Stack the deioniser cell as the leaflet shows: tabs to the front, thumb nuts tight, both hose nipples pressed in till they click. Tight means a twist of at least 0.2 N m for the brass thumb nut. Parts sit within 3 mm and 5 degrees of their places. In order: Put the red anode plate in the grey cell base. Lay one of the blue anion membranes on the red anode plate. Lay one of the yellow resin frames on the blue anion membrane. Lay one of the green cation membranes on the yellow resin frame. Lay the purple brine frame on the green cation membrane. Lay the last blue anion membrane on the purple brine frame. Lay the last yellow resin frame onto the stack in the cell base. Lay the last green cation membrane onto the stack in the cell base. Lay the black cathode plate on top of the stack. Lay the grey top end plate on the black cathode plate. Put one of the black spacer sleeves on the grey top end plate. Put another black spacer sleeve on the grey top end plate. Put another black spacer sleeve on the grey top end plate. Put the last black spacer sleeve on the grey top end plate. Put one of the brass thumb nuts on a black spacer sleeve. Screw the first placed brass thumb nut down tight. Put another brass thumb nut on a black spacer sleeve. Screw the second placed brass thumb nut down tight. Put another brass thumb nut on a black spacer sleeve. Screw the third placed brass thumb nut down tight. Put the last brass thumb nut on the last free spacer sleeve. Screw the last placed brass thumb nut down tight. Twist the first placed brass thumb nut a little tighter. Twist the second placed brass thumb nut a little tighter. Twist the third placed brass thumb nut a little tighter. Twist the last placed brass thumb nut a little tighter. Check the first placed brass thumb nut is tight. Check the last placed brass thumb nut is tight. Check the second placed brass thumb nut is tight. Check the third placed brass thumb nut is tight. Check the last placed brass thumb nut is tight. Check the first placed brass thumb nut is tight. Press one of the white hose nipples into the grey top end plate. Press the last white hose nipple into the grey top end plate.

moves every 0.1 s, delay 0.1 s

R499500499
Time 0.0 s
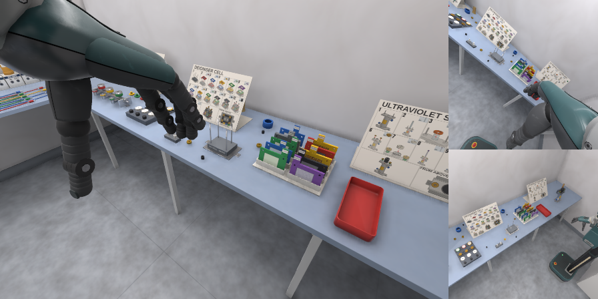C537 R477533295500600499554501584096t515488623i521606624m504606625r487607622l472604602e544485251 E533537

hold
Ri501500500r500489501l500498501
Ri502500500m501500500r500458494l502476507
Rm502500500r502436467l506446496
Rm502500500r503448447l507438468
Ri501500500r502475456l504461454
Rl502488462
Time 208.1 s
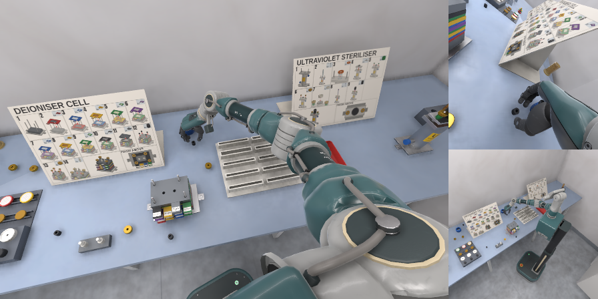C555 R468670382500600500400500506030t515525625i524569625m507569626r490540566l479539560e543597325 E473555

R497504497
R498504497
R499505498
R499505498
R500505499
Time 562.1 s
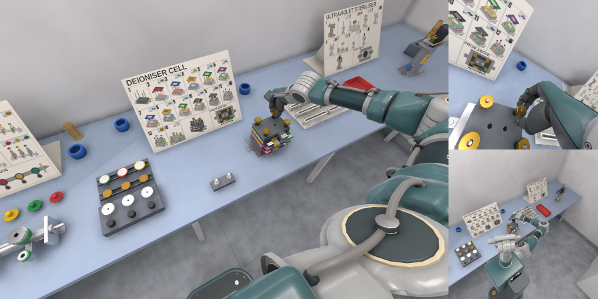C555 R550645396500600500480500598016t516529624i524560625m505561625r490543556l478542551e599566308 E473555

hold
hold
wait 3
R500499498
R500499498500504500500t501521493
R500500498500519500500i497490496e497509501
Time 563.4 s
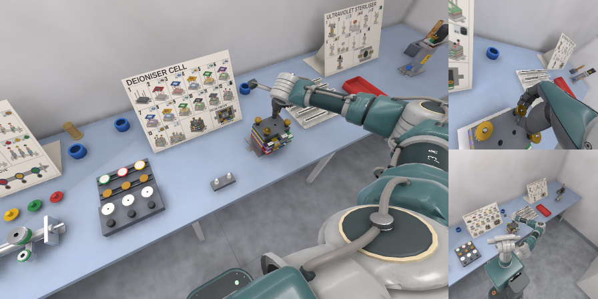C555 R550645395500600500555500583017t515530624i523561625m505562625r490543556l478542551e591575313 E473555

R500500497500556500500e459519524
R500500496500556500500
R500499496500556500500e452511525
R500500496500555500500e451509522
R499500496500555500500t500520493i498488496
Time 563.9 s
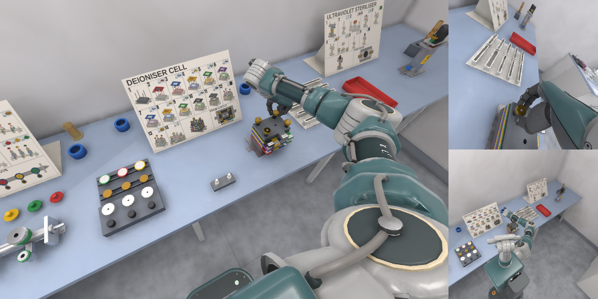C555 R551645395500600501600500502017t516530624i523561625m505561625r490543556l478542551e570583324 E473555

R499500496500555500500
R499500495499540500500
R499500495499519500500
hold
hold
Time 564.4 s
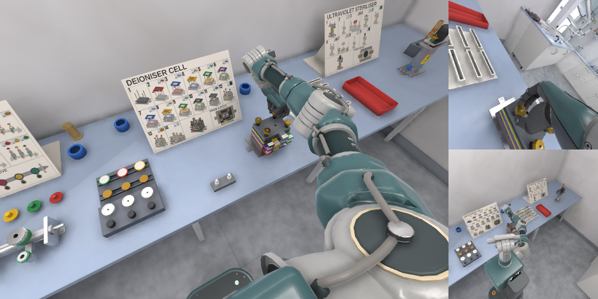C555 R551645394501600500586499450017t516529624i523561625m505560624r490543556l478542551e555583329 E473555

Rt499522493
R499498497500500500500
hold
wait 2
R499499496500498501500t498517495i499492498m500494498
R499500496t499506498i500497499m500498499
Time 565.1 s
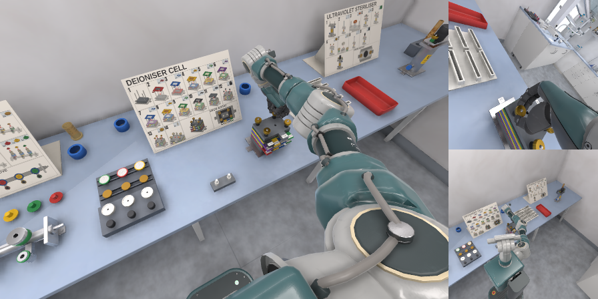C555 R551645394501600501586499449017t516529624i523561625m505560625r490543556l478542551e555583329 E473555

R499500496500497501500t500499500i500501500m500501500
R499500496500494500500t500499500
R499500497500478500500t499499500i499502500m500502500
R500500499500460500500t499498500i499502500m500503500
R501499500500448500500t499496499i500504499m500506500r500499502l500499501
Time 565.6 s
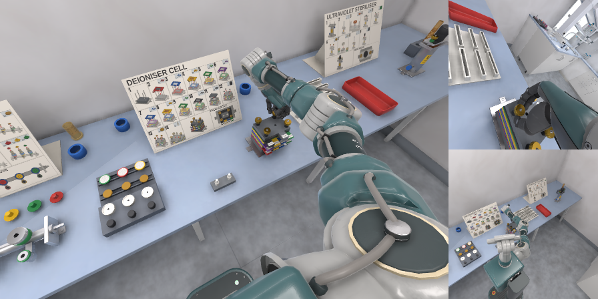C555 R551645394501600501597499475022t516526624i523565625m505562624r490543556l478542551e563584327 E473555

R501499500500446500500t499498500i500505500m500506501r500497503
R500499500499447499500i500504500m501505501r500498506l500499504e545486482
R499499500499447499500r500499504l501497505
R499498500500447500500r500500503l501499506
R499499499500447500500r500501504
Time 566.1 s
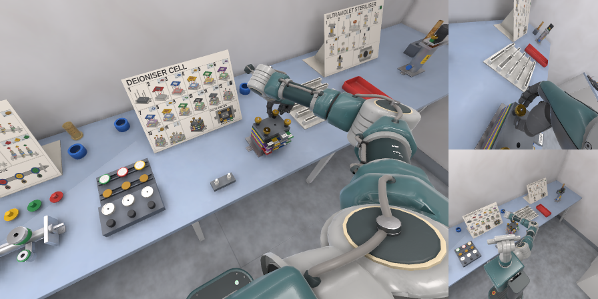C555 R551645395501600500578499562030t515524624i523569625m506569625r490540561l479539556e585578317 E473555

R500499499500447500500r500500504l500501503
R500499500500447500500l500500502
R500498500500447501500r500500502
R500498500500449501500r500500501e518479487
R500498500500456501500
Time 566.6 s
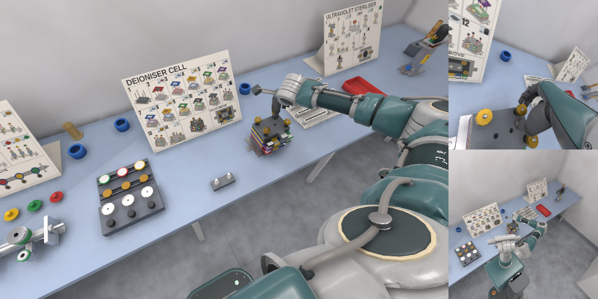C555 R550645395501600499499501600030t515524624i523569625m506569625r490540566l478539559e598569308 E473555

R500497501501464500500
R499498501501475501500
R500498501501485501500
R500499499500493500500
hold
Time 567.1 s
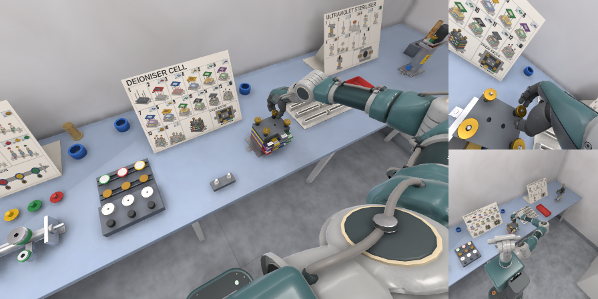C555 R550645396501600500460500592030t515524624i523569625m506569625r490540566l478539559e600566307 E473555

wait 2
R499499498500501501500t500505500i501496500m500495500
hold
R500499498500502500500t500505500i500496500m500495500
R499499499t499500500i500496500m500494500
R499499499501502500500i500496500m500495500
